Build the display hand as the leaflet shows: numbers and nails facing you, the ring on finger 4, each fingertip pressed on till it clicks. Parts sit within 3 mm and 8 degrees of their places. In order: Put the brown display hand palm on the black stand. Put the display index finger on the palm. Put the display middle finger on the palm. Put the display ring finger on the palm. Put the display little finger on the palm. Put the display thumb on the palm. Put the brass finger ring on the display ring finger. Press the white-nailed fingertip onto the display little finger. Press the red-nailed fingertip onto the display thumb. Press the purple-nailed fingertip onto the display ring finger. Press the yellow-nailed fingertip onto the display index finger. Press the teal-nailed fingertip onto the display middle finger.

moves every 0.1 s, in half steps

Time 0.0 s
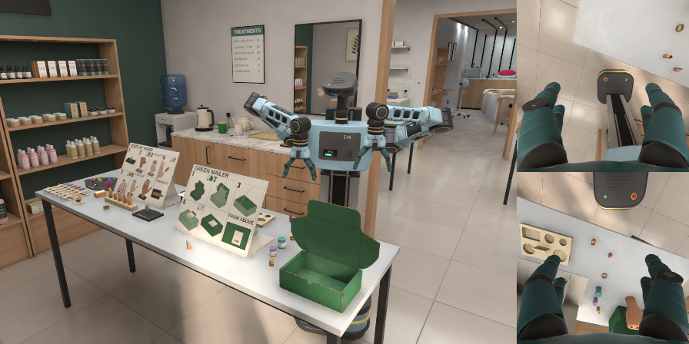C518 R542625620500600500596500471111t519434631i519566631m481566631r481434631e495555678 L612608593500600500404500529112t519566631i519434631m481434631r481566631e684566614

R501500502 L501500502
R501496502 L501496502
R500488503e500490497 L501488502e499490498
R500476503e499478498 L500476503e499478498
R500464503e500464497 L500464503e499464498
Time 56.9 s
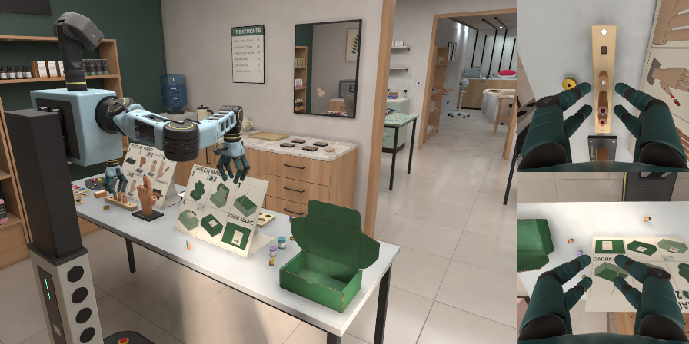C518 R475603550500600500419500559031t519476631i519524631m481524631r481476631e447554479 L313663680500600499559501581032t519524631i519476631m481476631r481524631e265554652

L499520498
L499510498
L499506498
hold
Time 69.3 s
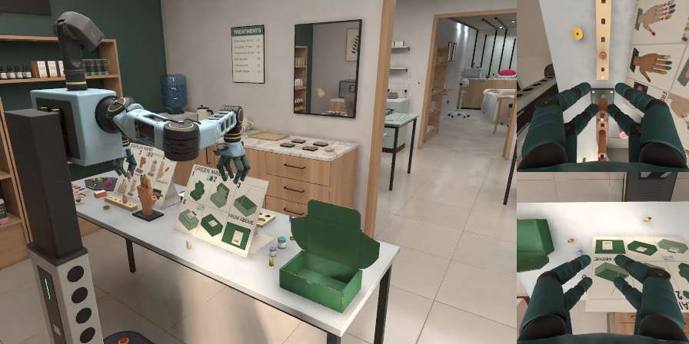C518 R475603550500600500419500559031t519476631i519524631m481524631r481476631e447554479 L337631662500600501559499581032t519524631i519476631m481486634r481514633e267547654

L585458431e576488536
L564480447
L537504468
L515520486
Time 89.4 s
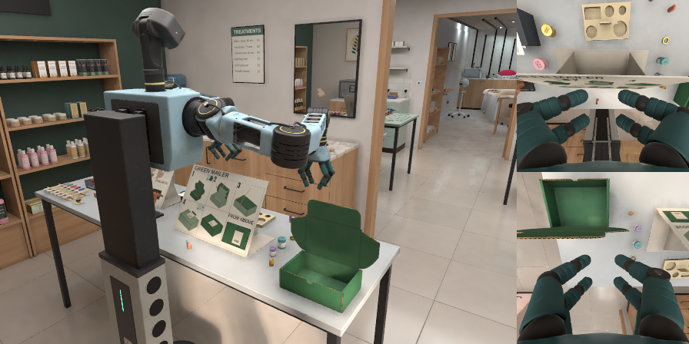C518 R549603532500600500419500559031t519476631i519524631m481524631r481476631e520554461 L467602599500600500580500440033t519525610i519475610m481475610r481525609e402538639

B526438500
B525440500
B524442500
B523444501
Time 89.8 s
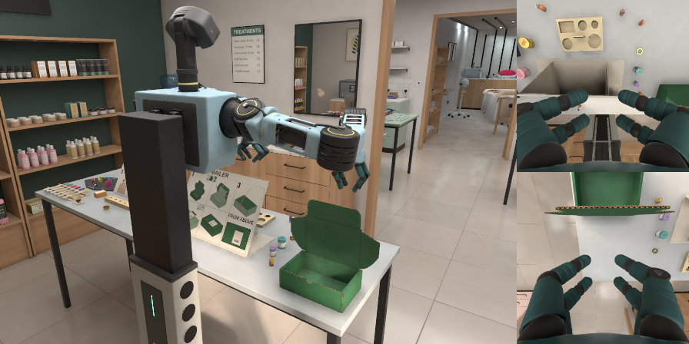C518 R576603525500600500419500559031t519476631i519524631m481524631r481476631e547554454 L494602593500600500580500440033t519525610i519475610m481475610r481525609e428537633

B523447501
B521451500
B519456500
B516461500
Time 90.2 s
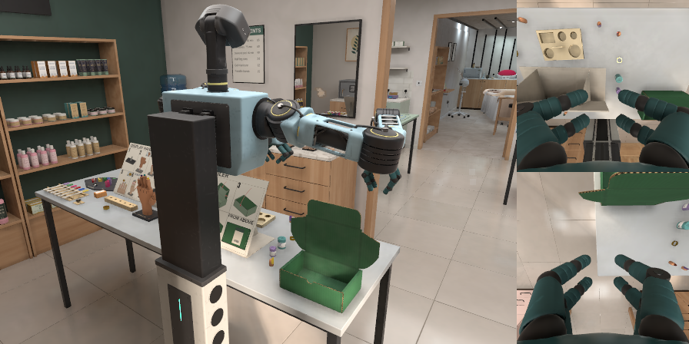C518 R598604520499600500419500559031t519476631i519524631m481524631r481476631e569554449 L516602588500600500580500440033t519525610i519475610m481475610r481525609e450537627

B514466500
B512471500
B510476500
B507482500
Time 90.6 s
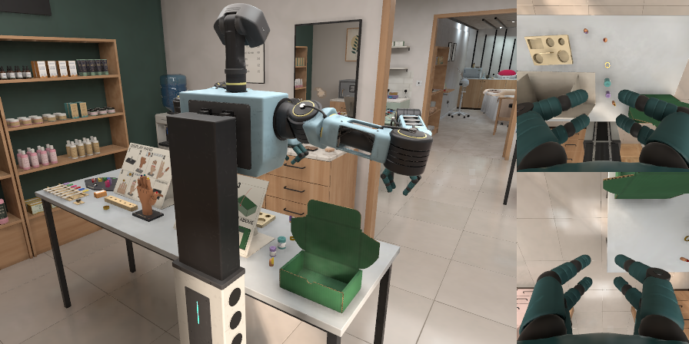C518 R611603517500600500419500559031t519476631i519524631m481524631r481476631e583554446 L529602584500600500580500440033t519525610i519475610m481475610r481525609e463537624

B505489500
hold
hold
hold
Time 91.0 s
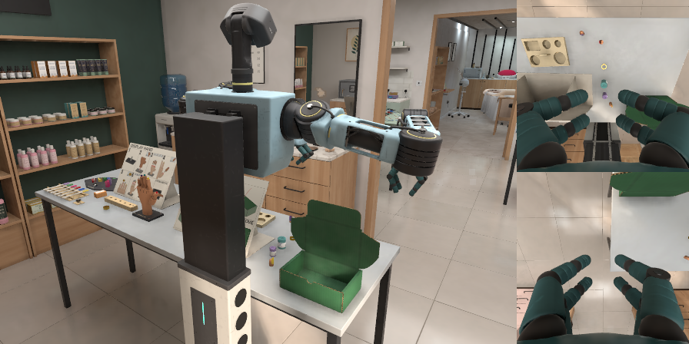C518 R614603516500600500419500559031t519476631i519524631m481524631r481476631e586554445 L532602584500600500580500440033t519525610i519475610m481475610r481525609e466537624

hold
hold
hold
hold
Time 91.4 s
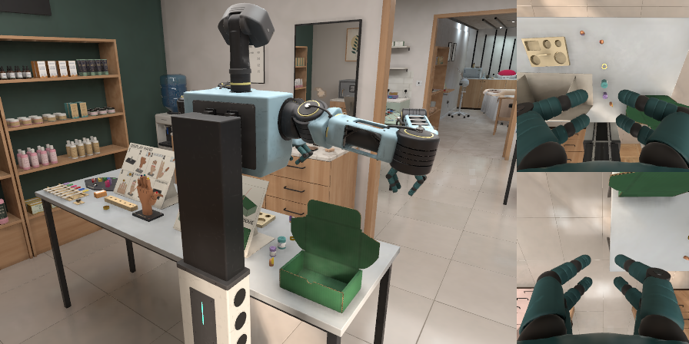C518 R614603516500600500419500559031t519476631i519524631m481524631r481476631e586554446 L532602584500600500580500440033t519525610i519475610m481475610r481525609e467538623

hold
hold
L496522500
L499550498
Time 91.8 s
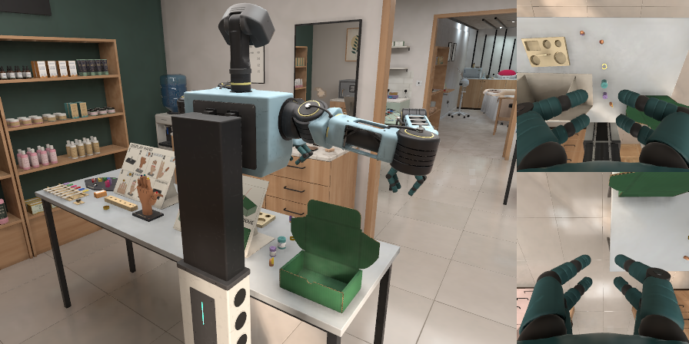C518 R614603517500600500419500559031t519476631i519524631m481524631r481476631e586554446 L532603584500600500580500440033t519525610i519475610m481475610r481525609e467538623

L502588499
L504616500
L503636501
L500646500501498497500
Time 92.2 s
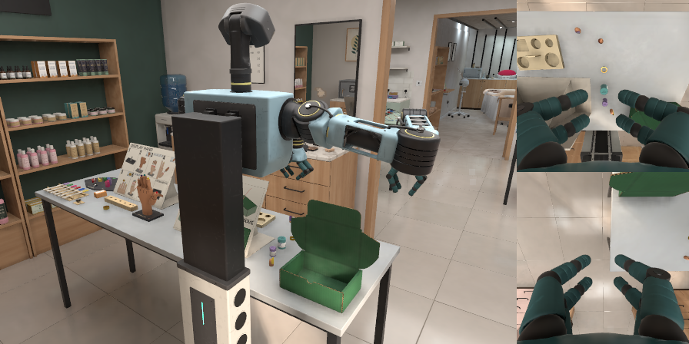C518 R614603516500600500419500559031t519476631i519524631m481524631r481476631e586554446 L533621584499600500580501440033t519525610i519475610m481475610r481525609e470547622

L500652500501498497500
L502652499
L502642499
L502626499
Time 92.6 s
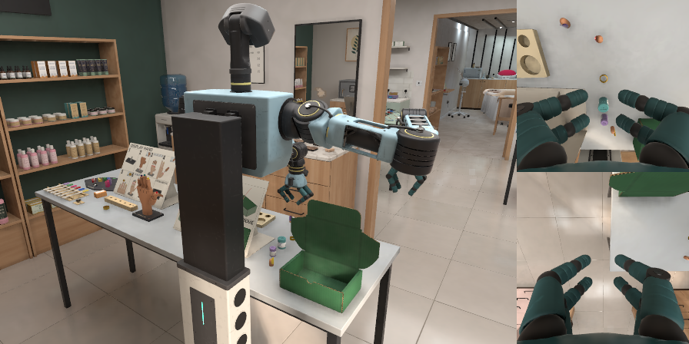C518 R614603516500600500419500559031t519476631i519524631m481524631r481476631e586554446 L534647584499600500581501441033t519525610i519475610m481475610r481525609e473560618

L500604500
L497586499
L497564499
L496548500
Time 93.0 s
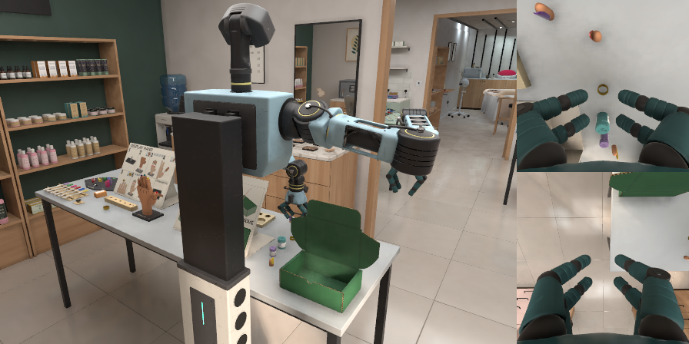C518 R614603516500600500419500559031t519476631i519524631m481524631r481476631e586554446 L534663584499600500581500441033t519525610i519475610m481475610r481525609e475570614

L498530501
L497518499
L497510499
hold
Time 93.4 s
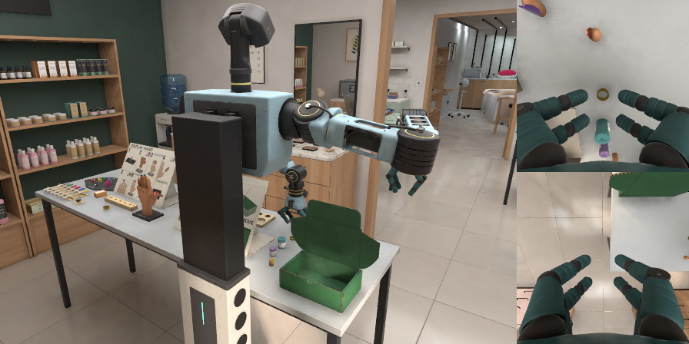C518 R614603516500600500419500559031t519476631i519524631m481524631r481476631e586554446 L534668584500600500581500441033t519525610i519475610m481475610r481525609e475572612

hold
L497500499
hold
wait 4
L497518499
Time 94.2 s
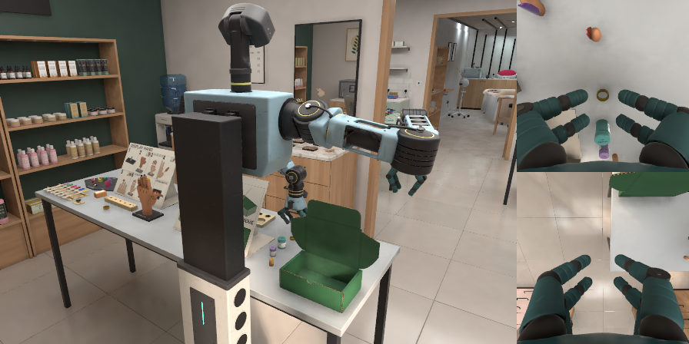C518 R614603516500600500419500559031t519476631i519524631m481524631r481476631e586554446 L534668584500600500581500441033t519525610i519475610m481475610r481525609e475572612

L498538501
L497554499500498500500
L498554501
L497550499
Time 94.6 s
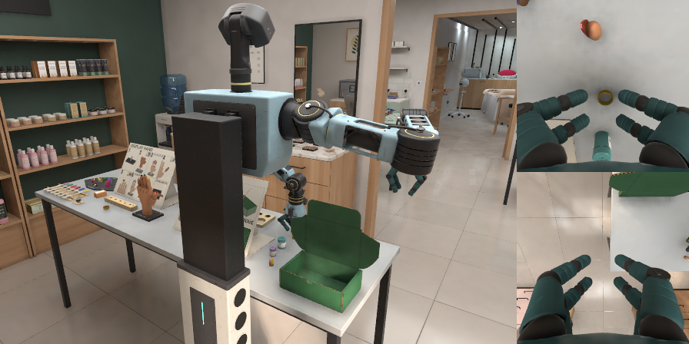C518 R614603516500600500419500559031t519476631i519524631m481524631r481476631e586554446 L534677584499600500581500442033t519525610i519475610m481475610r481525609e477577609

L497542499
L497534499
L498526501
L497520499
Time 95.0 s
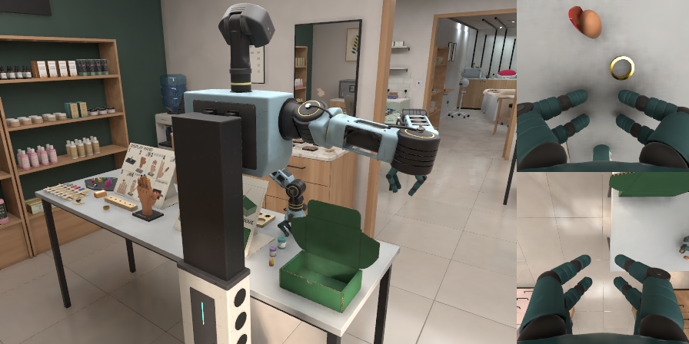C518 R614603516500600500419500559031t519476631i519524631m481524631r481476631e586554446 L534683584500600500581500442033t519525610i519475610m481475610r481525609e477581605

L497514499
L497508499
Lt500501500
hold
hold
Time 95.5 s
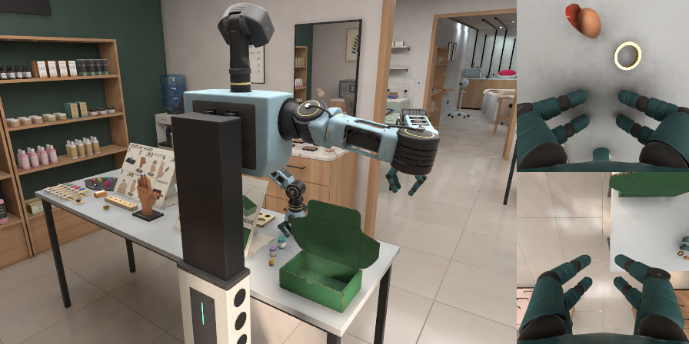C518 R614603516500600500419500559031t519476631i519524631m481524631r481476631e586554446 L534684584500600500581500442033t519525609i519475609m481475609r481525609e477581604

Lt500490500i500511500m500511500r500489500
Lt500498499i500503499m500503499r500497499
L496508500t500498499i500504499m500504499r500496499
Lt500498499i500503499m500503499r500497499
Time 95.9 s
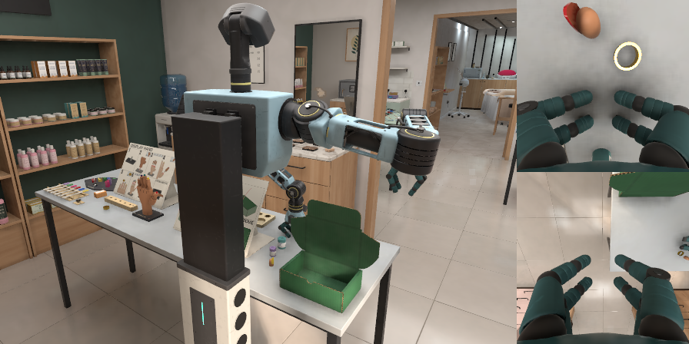C518 R614603516500600500419500559031t519476631i519524631m481524631r481476631e586554446 L534684584500600500581500442023t519520607i519481607m481481607r481519607e477582604

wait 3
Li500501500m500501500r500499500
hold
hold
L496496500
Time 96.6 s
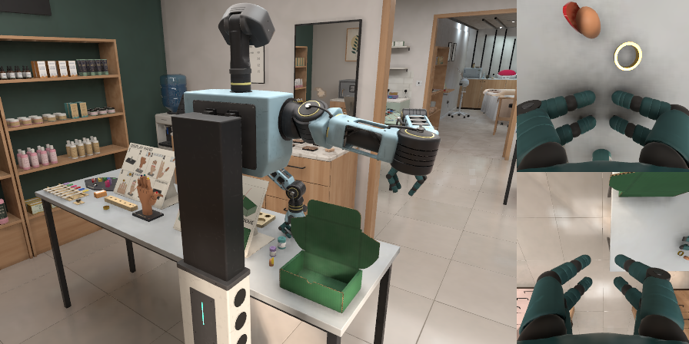C518 R614603516500600500419500559031t519476631i519524631m481524631r481476631e586554446 L534684584500600500581500442017t519517607i519484607m481484607r481516607e477582604

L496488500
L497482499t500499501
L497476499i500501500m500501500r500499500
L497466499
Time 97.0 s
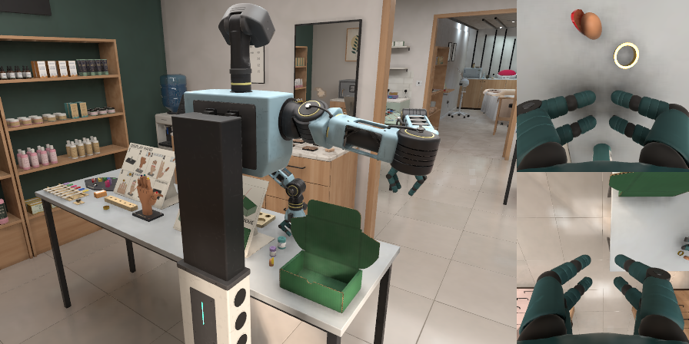C518 R614603517500600500419500559031t519476631i519524631m481524631r481476631e586554446 L534681584500600500581500442016t519516608i519485607m481484607r481516607e477580606

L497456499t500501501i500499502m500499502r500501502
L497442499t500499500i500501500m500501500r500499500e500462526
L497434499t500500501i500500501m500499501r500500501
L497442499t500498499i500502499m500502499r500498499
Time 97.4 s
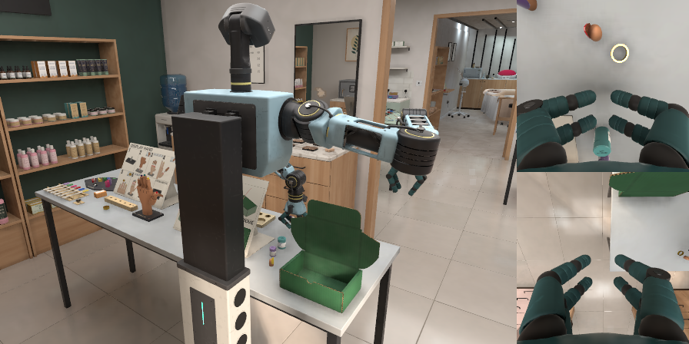C518 R614603517500600500419500559031t519476631i519524631m481524631r481476631e586554446 L534671584501600500581500442016t519516609i519485608m481484608r481515608e476574610

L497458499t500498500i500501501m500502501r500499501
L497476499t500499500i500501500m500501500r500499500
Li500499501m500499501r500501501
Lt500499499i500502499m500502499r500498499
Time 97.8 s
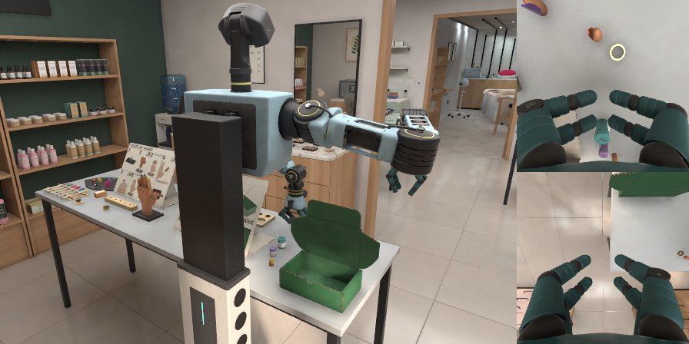C518 R614603516500600500419500559031t519476631i519524631m481524631r481476631e586554446 L534667584500600500581500442013t519515608i519486608m481486608r481515608e476571613

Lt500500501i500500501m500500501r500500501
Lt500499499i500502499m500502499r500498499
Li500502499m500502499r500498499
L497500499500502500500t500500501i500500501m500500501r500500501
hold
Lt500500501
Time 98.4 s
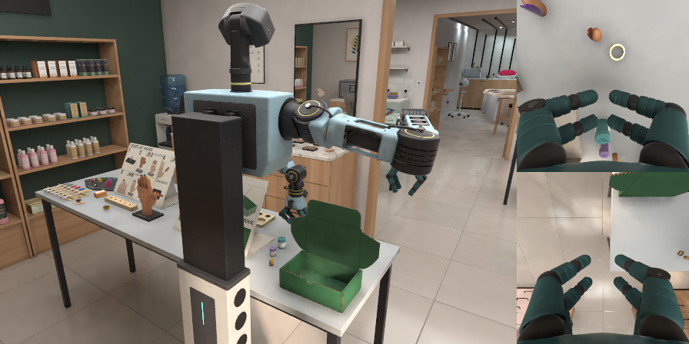C518 R614603516500600500419500559031t519476631i519524631m481524631r481476631e586554446 L534668584500600500581500441012t519514609i519486609m481486609r481514609e476571612

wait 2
L512508512t500508500i500491500m500491500r500509500
L527518521t500511501i500489501m500489501r500511501
L539526530
L543528532i500495500m500495500r500505500
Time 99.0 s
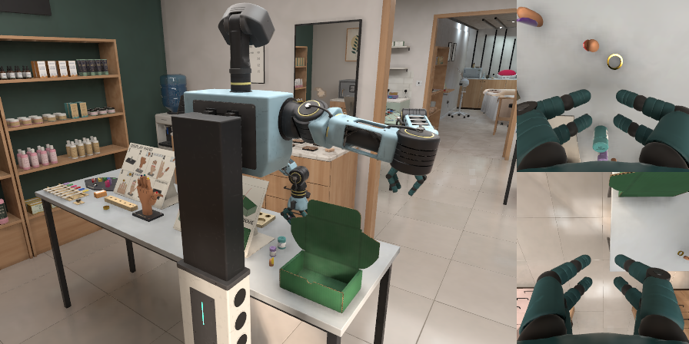C518 R614603516500600500419500559031t519476631i519524631m481524631r481476631e586554446 L538670587499600500581500441030t519524610i519477610m481477610r481523610e478573610

L545528536
L544530537
L544530537
L540530534
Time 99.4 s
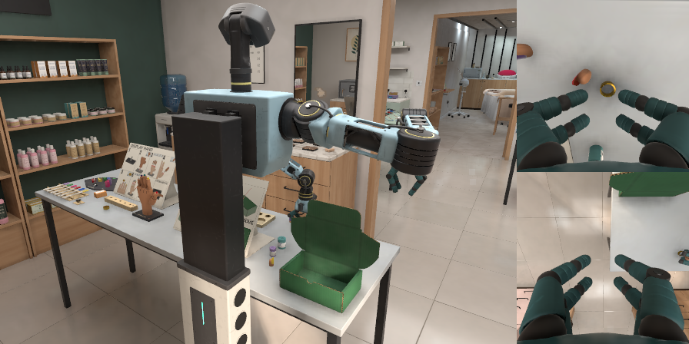C518 R614603516500600500419500559031t519476631i519524631m481524631r481476631e586554446 L546676594499600499581500441034t519525610i519475610m481475610r481525610e483578602

L532532525
L518534515
L509532506
L501528502
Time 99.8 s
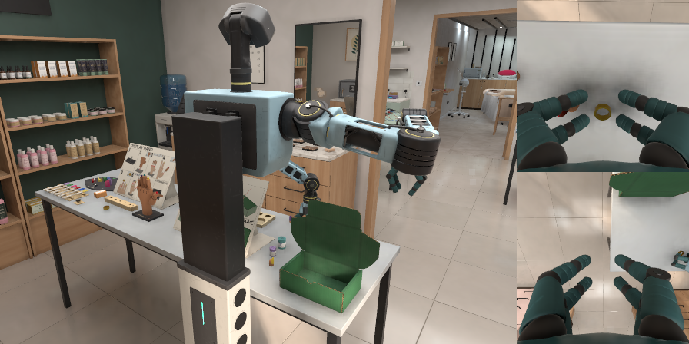C518 R614603516500600500419500559031t519476631i519524631m481524631r481476631e586554446 L551681597499600499581500441034t519525610i519475609m481475610r481525610e488582591

L498522501
L496516500
L496510500502498499500
hold
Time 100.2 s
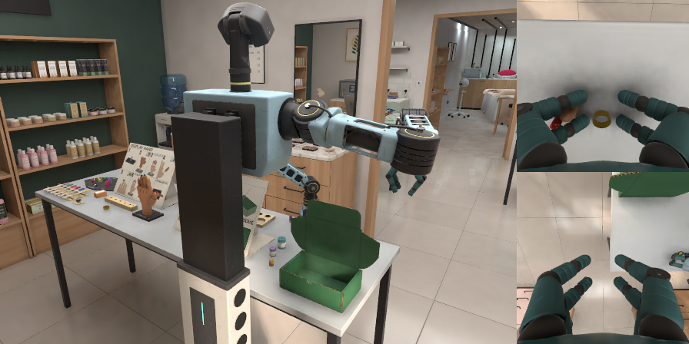C518 R614603516500600500419500559031t519476631i519524631m481524631r481476631e586554446 L551684597500600500581500441033t519524609i519475609m481475609r481525609e490584585

hold
Li500499501m500499501r500501501
L494508499500500500500
Lt500502502i500499502m500499502r500501502
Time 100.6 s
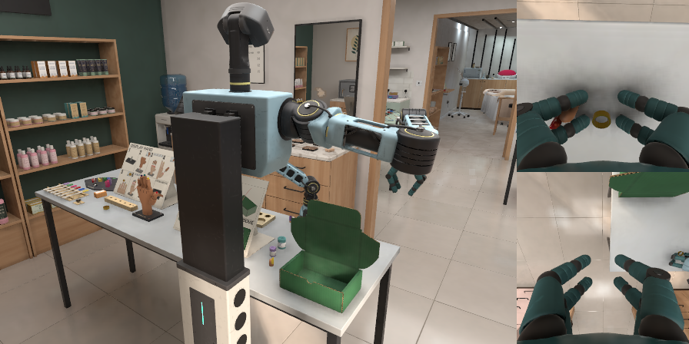C518 R614603516500600500419500559031t519476631i519524631m481524631r481476631e586554446 L551684597500600500581500441033t519524609i519476609m481476609r481524609e490584584

hold
Lr500502502
Lt500495501i500506501m500506501r500494501
Lt500499500i500502500m500502500r500499500
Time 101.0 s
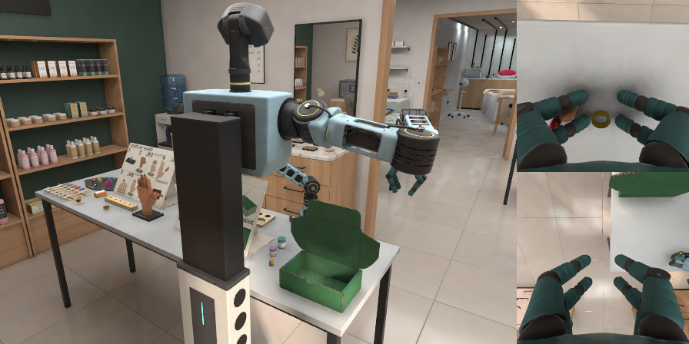C518 R614603516500600500419500559031t519476631i519524631m481524631r481476631e586554446 L551684597500600500581500441029t519522609i519477609m481478609r481522609e490584585

Lt500498498i500504498m500504498r500496498
Lt500498499i500504499m500504499r500496499
Li500503499
hold
hold
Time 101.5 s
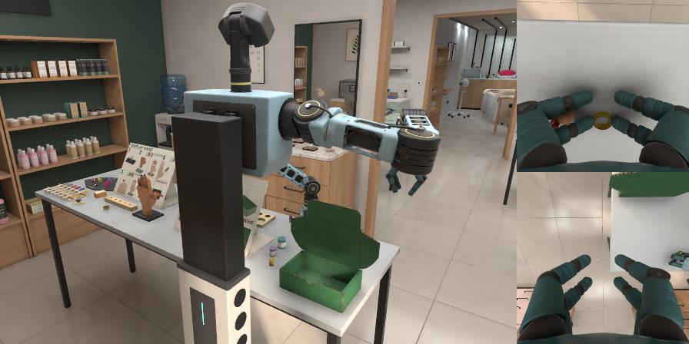C518 R614603516500600500419500559031t519476631i519524631m481524631r481476631e586554446 L551684597500600500581500441023t519520607i519481607m481481607r481519607e490584584

L493498500
L493490500
L493484500t500499500i500501500
L496476500r500498499
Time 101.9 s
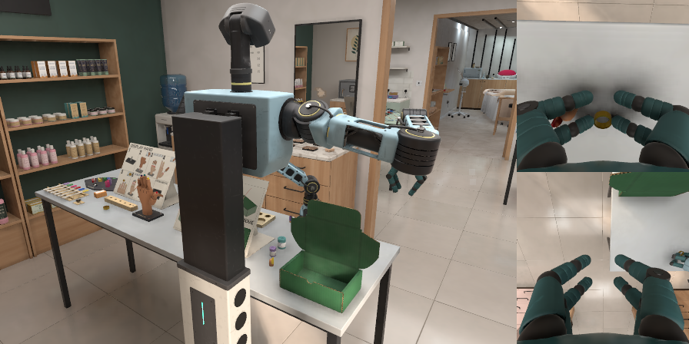C518 R614603517500600500419500559031t519476631i519524631m481524631r481476631e586554446 L551683597500600500581500441022t519519608i519482607m481481608r481519608e489584588

L494466499t500498500i500501500m500502499r500498499
L494454499i500501500
L494440499r500498499
L496434500t500499500i500501500m500503499r500497499
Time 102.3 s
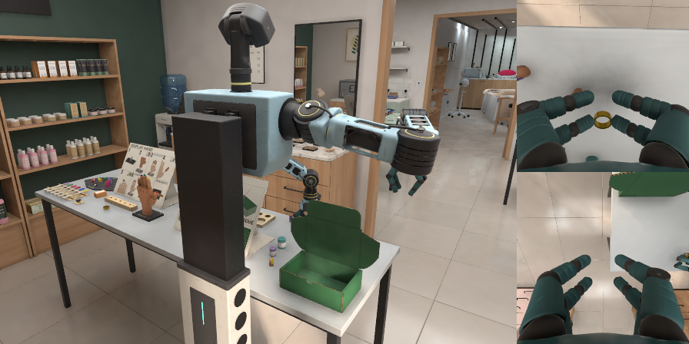C518 R614603516500600500419500559031t519476631i519524631m481524631r481476631e586554446 L551675597501600501581500441019t519518608i519483607m481481608r481519608e486579597

L496440500
L497456499
L497474499
hold
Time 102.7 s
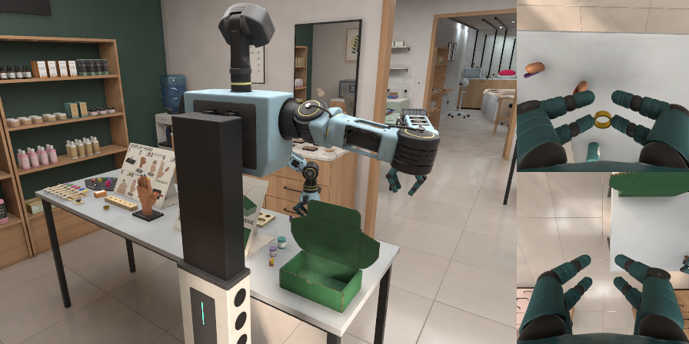C518 R614603516500600500419500559031t519476631i519524631m481524631r481476631e586554446 L551668597500600500581500441018t519517608i519483607m481482608r481518608e484574603

L497496499
hold
hold
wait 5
L482478504500496500500
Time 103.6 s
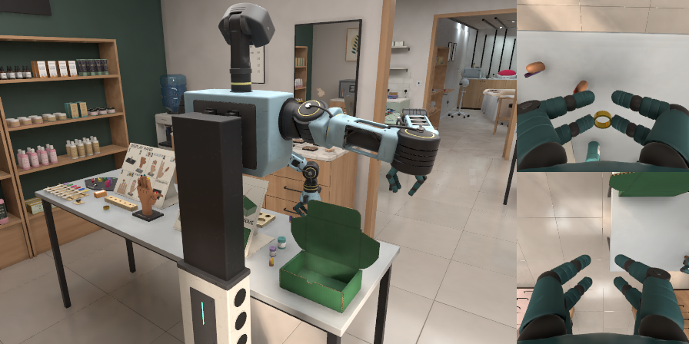C518 R614603516500600500419500559031t519476631i519524631m481524631r481476631e586554446 L551668597500600500581500441018t519517608i519483607m481482608r481518608e484574603

L465456508500490500500
L441424515500482500500
L425400520498476501500
L413380523498472501500
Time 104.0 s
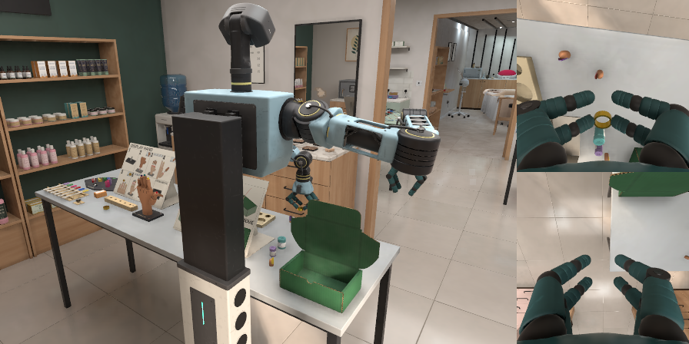C518 R614603517500600500419500559031t519476631i519524631m481524631r481476631e586554446 L541654600501600501587499451018t519517608i519483607m481482608r481518608e476566615

L407372524498470501500
L404370524498470501500
L402368525497470502500
L402368525498470504500
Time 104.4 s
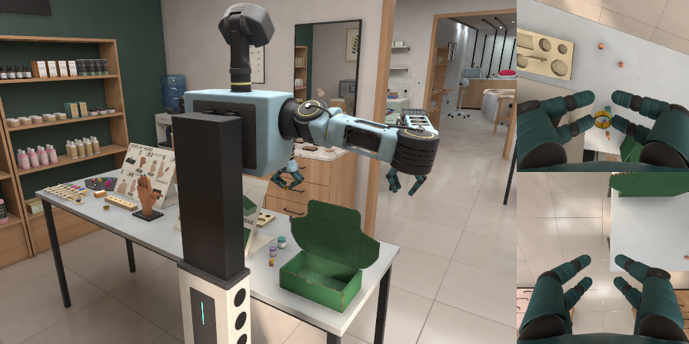C518 R614603516500600500419500559031t519476631i519524631m481524631r481476631e586554445 L525632604502600500594498467018t519517608i519483607m481482608r481518608e458553626

L402368525498470504500
L401372526498468504500
L396376526498468504500
L384392529498468504500e372452490
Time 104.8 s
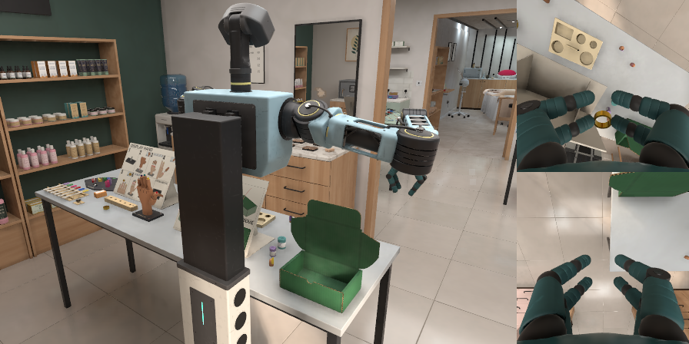C518 R614603517500600500419500559031t519476631i519524631m481524631r481476631e586554445 L508610608502600500599498485018t519517608i519483607m481482608r481518608e438542629

L370412533498466504500
L356440537498466504500
L345464539498468504500
L341484539498468504500
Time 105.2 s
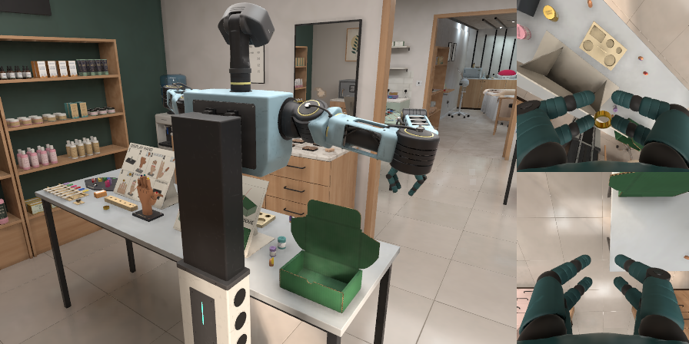C518 R614603517500600500419500559031t519476631i519524631m481524631r481476631e586554445 L484600615502600500600498505018t519517608i519483607m481482608r481518608e410539623

L339494540498468504500
L339498540500468504500
L339500540500470504500
L341500539500470504500e406542365
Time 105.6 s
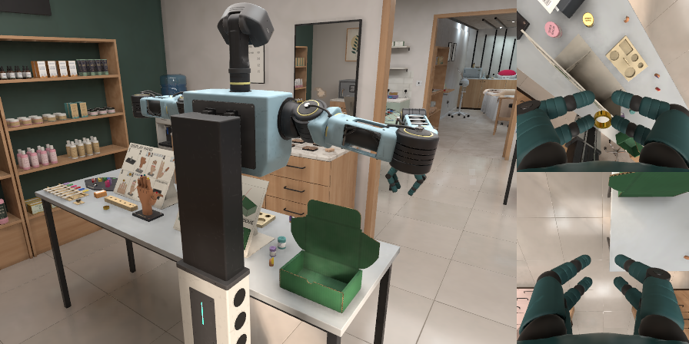C518 R614603517500600500419500559031t519476631i519524631m481524631r481476631e586554446 L457599622502600499597498523018t519517608i519483607m481482608r481518608e385545602

L341500539499470503500e427542366
L341500539499468503500e446536374
L339502540499468503500e464526388
L338504538499468503500e475516402
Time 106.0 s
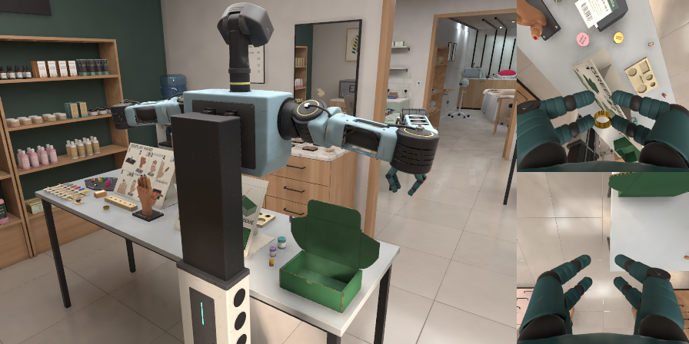C518 R614603517500600500419500559031t519476631i519524631m481524631r481476631e586554446 L430599629502600499591498541018t519517608i519483607m481482608r481518608e374552580

L339506540499470503500e485512422
L341512539500470504500e491508440
L341520539500468504500e495508454
L343532538500468504500e497504469
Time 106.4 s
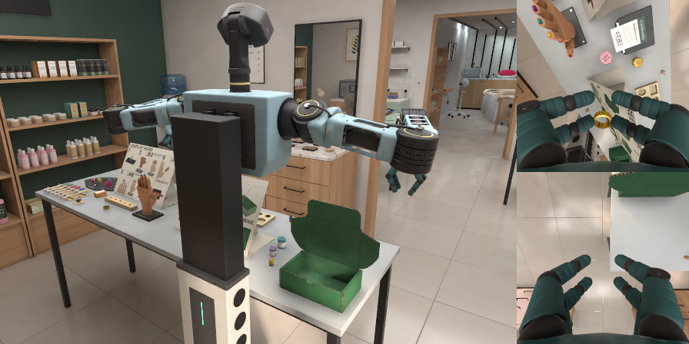C518 R614603517500600500419500559031t519476631i519524631m481524631r481476631e586554446 L403602636502600499582499557018t519517608i519483607m481482608r481518608e372554568

L345542539499468503500e499502487
L347550537499470503500e500502500
L350554538500470504500e502504515
L353554536502470503500e503500524
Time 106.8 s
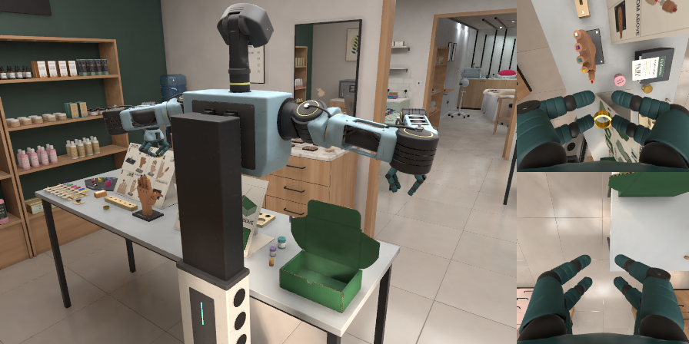C518 R614603517500600500419500559031t519476631i519524631m481524631r481476631e586554446 L377610643502600498570500571018t519517608i519483607m481482608r481518608e372554567

L361554534502470503500e505502539
L385550526502476503500e506500536
L414548520502482503500e506502534
L448544511502490503500e506508525
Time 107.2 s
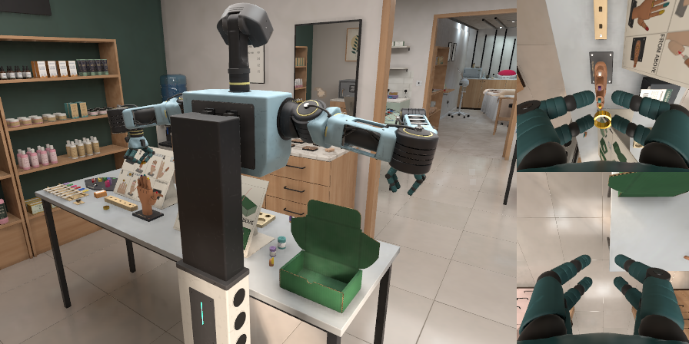C518 R613603517500600500419500559031t519476631i519524631m481524631r481476631e586554446 L358619648502600498560500580018t519517608i519483607m481482608r481518608e373554574

L474538504
L493528500
L499520498
L499512498
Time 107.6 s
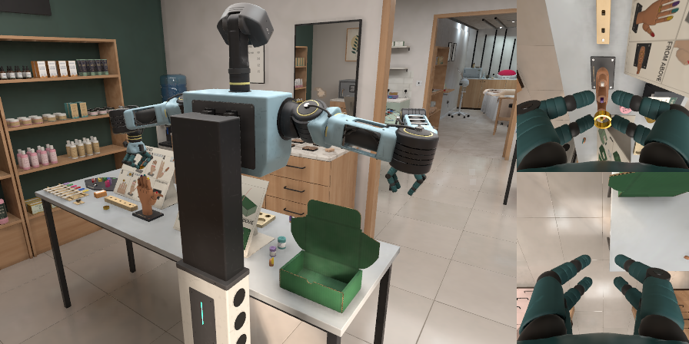C518 R614603517500600500419500559031t519476631i519524631m481524631r481476631e586554446 L356625648501600499559500581018t519517608i519483607m481482608r481518608e374556576

L499506498
hold
hold
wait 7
L503500498
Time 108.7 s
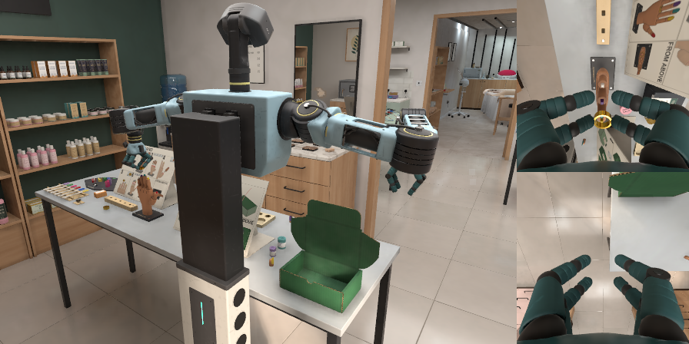C518 R614603517500600500419500559031t519476631i519524631m481524631r481476631e586554446 L356625648501600499559500581018t519517608i519483607m481482608r481518608e374556576

hold
hold
hold
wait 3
L497514499498500501500
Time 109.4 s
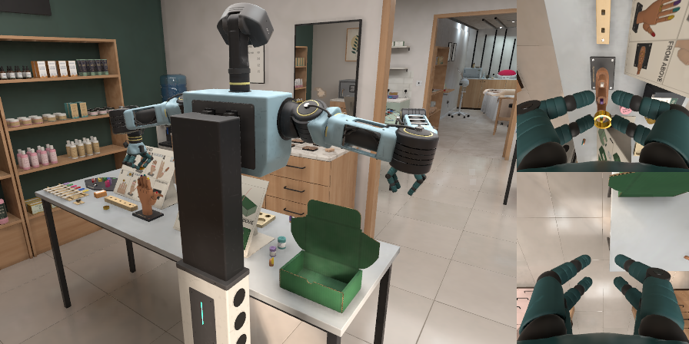C518 R614603517500600500419500559031t519476631i519524631m481524631r481476631e586554446 L357625648501600499559500581018t519517608i519483607m481482608r481518608e374556576

L497528499
L496536500499502503500
L496534500
L497528499
